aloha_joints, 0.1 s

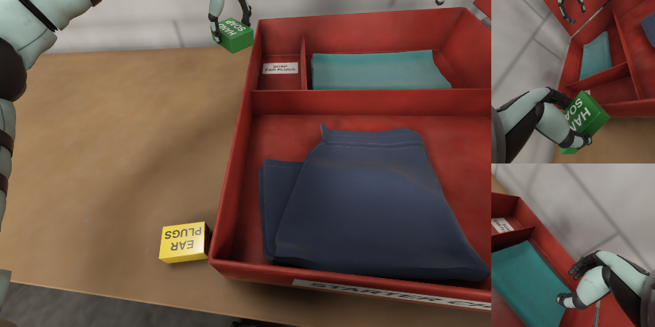R joints 132 39 -102 34 134 -71 29, 789 -143 1006, 3 1 -100, 97 23 3, 36, tips 13 15 104, 18 63 105, 3 64 105. L joints 115 63 -73 67 123 -77 11, 720 214 962, 5 7 -100, -77 64 0, 49, tips 13 -9 105, 17 -70 105, 4 -71 105. Torso joints 92. Base. Head 17 34. Camera 259 27 1171, 54 24 -81, 28 -96 -10
[1.999, 1.108, -1.273, 1.176, 2.149, -1.344, 0.190, 0.61, 0.013, -0.009, 0.105, 0.017, -0.070, 0.105, 0.004, -0.071, 0.105, 2.299, 0.685, -1.779, 0.600, 2.341, -1.245, 0.500, 0.45, 0.013, 0.015, 0.104, 0.018, 0.063, 0.105, 0.003, 0.064, 0.105, 0.092, 0.000, 0.000, 0.000, 0.300, 0.600]

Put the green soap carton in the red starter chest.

[2.029, 1.101, -1.313, 1.220, 2.070, -1.314, 0.348, 0.42, 0.015, -0.040, 0.097, 0.017, -0.049, 0.101, 0.004, -0.060, 0.103, 2.299, 0.686, -1.779, 0.601, 2.340, -1.245, 0.501, 0.45, 0.013, 0.015, 0.104, 0.017, 0.064, 0.105, 0.004, 0.064, 0.105, 0.092, 0.000, 0.000, 0.000, 0.300, 0.600]
